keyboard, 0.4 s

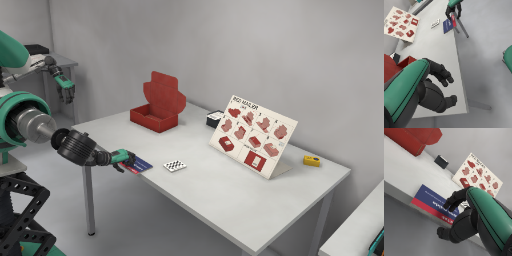R -250 838 1360, 35 87 35, 62 -50 60, 42, tips 15 17 125, 23 74 126, 6 75 125, -10 40 66, -21 39 60. L -647 679 1734, -1 100 -1, -88 0 48, 26, tips 15 -26 124, 24 -67 125, 6 -67 126, -10 -40 66, -21 -39 60. Base. Camera 858, 3 42 91, 100 -6 0

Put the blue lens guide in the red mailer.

R> a6 f8 s7 i11 l11 x4 index 0 -1 0 middle 0 -1 0 ring 0 0 1 little 1 0 -1 L> x1
